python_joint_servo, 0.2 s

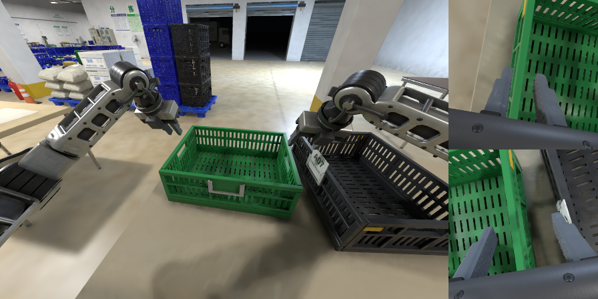R joints 84 41 -71 99 -114 83 54, 559 -161 193, 49 10 -86, 4 -100 -9, 66. L joints 62 43 -37 97 -122 97 32, 560 257 198, 48 -11 -87, -6 -99 9, 26. Torso joints 385. Base. Head 9 36. Camera 127 14 455, 80 13 -58, 16 -99 0
right.servo_j([1.462, 0.715, -1.247, 1.724, -1.987, 1.454, 0.941])
right.gripper.move(0.066)
left.servo_j([1.081, 0.745, -0.640, 1.691, -2.133, 1.687, 0.560])
left.gripper.move(0.026)
torso.move(0.385)
base.move(0.000, 0.000, 0.000)
head.move(0.162, 0.620)

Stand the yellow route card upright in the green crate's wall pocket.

right.servo_j([1.461, 0.853, -1.210, 1.807, -1.950, 1.456, 0.892])
right.gripper.move(0.104)
left.servo_j([1.102, 0.780, -0.610, 1.756, -2.085, 1.749, 0.591])
